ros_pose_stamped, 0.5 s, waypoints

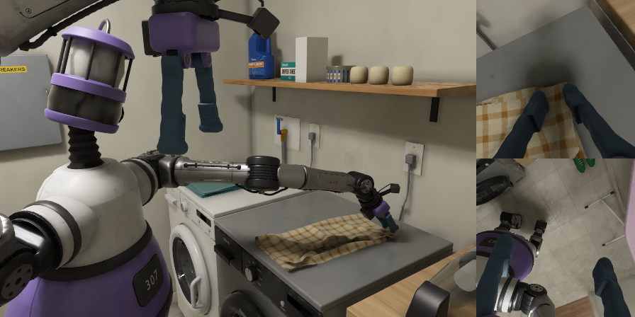R 410 -260 508, 0 0 -100, 0 -100 0, 100. L 754 510 52, 53 34 -78, 54 -84 0, 20. Camera 563 -624 582, -26 93 -26, 97 26 -3
right_pose: {position: {x: 0.4096, y: -0.2596, z: 0.5082}, orientation: {x: -1.000, y: 0.000, z: 0.000, w: 0.000}}
right_gripper: {position: 0.1000}
left_pose: {position: {x: 0.7536, y: 0.5101, z: 0.0517}, orientation: {x: -0.905, y: -0.268, z: -0.319, w: 0.092}}
left_gripper: {position: 0.0200}

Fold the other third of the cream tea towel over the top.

right_pose: {position: {x: 0.4094, y: -0.2599, z: 0.5082}, orientation: {x: -1.000, y: 0.000, z: 0.000, w: 0.000}}
left_pose: {position: {x: 0.7043, y: 0.4840, z: 0.1033}, orientation: {x: -0.913, y: -0.248, z: -0.312, w: 0.090}}
